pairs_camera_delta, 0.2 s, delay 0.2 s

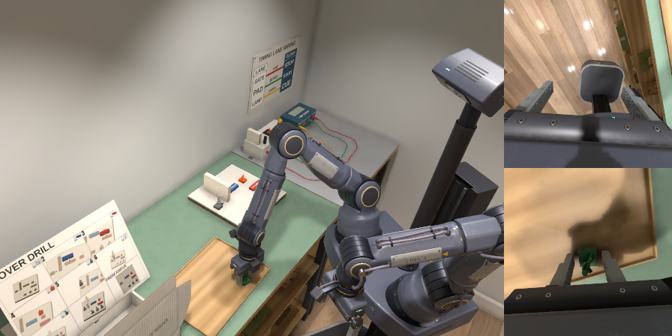R -24 379 1518, -9 80 60, 74 -35 58, 44. L 203 366 1076, -9 80 60, -42 -58 70, 110. Base. Camera 1236, 10 -80 -60

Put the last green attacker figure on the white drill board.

R: position x=+0 y=+0 z=+0 rotation rx=+0.1 ry=+0.0 rz=-0.1 grip=-44 | base forward=+0 left=+0 turn_left=+0.0
